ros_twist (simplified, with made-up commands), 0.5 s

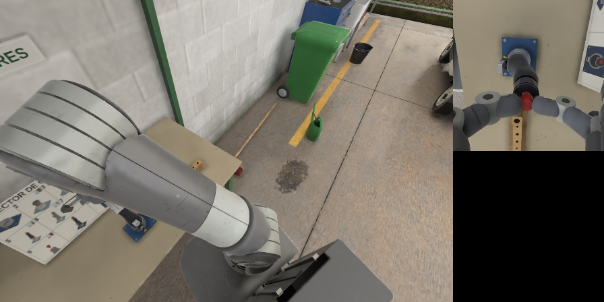R 478 314 243, 1 2 -100, 95 32 2, 10, tips 0 -19 157, 30 101 174, 0 14 159, -30 94 176. Base. Camera 0 114 943, 50 -34 -80, -57 -82 0

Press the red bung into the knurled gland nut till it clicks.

twist: {linear: {x: 0.000, y: 0.000, z: 0.002}, angular: {x: 0.00, y: 0.00, z: 0.00}}
gripper: {position: 0.000}
thumb: {thumb_x: 0.000, thumb_y: -0.017, thumb_z: 0.009}
index: {index_x: 0.000, index_y: -0.009, index_z: 0.008}
middle: {middle_x: 0.000, middle_y: 0.026, middle_z: 0.014}
ring: {ring_x: 0.000, ring_y: 0.000, ring_z: 0.000}
cmd_vel: {linear: {x: 0.000, y: 0.000}, angular: {z: 0.000}}
